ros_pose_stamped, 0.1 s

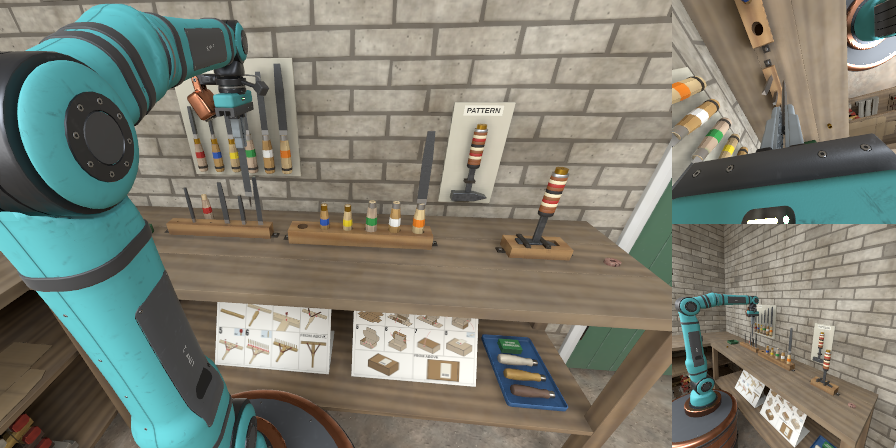R 526 -144 310, 0 1 -100, -89 46 0, 5. Camera -296 -140 507, 83 -26 -49, -31 -95 -1
pose: {position: {x: 0.5258, y: -0.1439, z: 0.3104}, orientation: {x: -0.518, y: 0.856, z: 0.003, w: 0.004}}
gripper: {position: 0.0052}

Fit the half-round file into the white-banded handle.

pose: {position: {x: 0.4987, y: -0.2175, z: 0.3223}, orientation: {x: -0.518, y: 0.856, z: 0.001, w: 0.001}}
gripper: {position: 0.0005}
